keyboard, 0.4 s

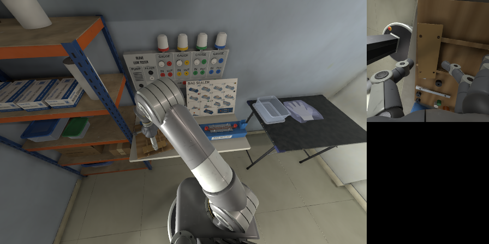R -201 777 422, 8 98 -20, -36 22 91, 70, tips 0 -48 176, 30 125 157, 0 45 178, -30 124 157. Base. Camera 1683, 0 79 61, 100 0 0

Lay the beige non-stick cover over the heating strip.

> d2 f22 s3 l1
